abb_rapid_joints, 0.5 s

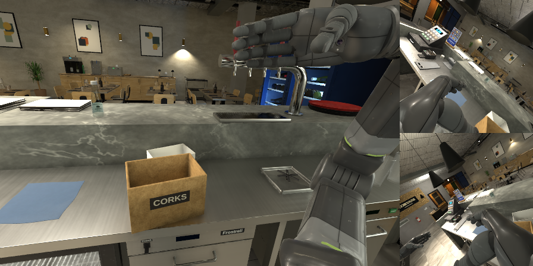R joints 72 94 30 109 -57 96 -84, 141 -334 1426, 45 85 -29, 90 -42 14, 96, tips 15 -12 123, 21 106 124, 4 106 125, -13 107 122, -28 104 102. L joints 92 29 -26 120 67 -89 114, 405 36 1354, 18 -93 -31, -98 -18 -2, 96, tips 15 12 123, 21 -106 124, 4 -106 125, -13 -107 122, -28 -104 102. Torso joints 262. Camera 76 -79 1393, 51 -79 -35, -83 -56 5
T_ROB_R: MoveAbsJ [72.4,94.3,30.5,109.2,-56.5,95.6,-84.3], vmax, fine, tool0;
T_ROB_R: g_MoveTo 96.0;
T_ROB_R: Set_thumb [14.9,-12.0,123.1];
T_ROB_R: Set_index [21.1,105.6,124.2];
T_ROB_R: Set_middle [3.9,106.3,125.3];
T_ROB_R: Set_ring [-12.5,106.7,121.6];
T_ROB_R: Set_little [-28.1,104.3,102.2];
T_ROB_L: MoveAbsJ [92.3,28.9,-25.9,119.7,66.7,-89.4,113.9], vmax, fine, tool0;
T_ROB_L: g_MoveTo 96.0;
T_ROB_L: Set_thumb [15.0,12.0,123.1];
T_ROB_L: Set_index [21.1,-105.6,124.2];
T_ROB_L: Set_middle [4.0,-106.2,125.3];
T_ROB_L: Set_ring [-12.6,-106.9,121.5];
T_ROB_L: Set_little [-28.1,-104.4,102.2];
Set_torso [262.5];

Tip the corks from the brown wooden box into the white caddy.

T_ROB_R: MoveAbsJ [73.5,94.0,29.5,109.5,-56.8,95.6,-84.2], vmax, fine, tool0;
T_ROB_L: MoveAbsJ [91.9,28.4,-25.5,119.7,66.3,-89.9,113.6], vmax, fine, tool0;
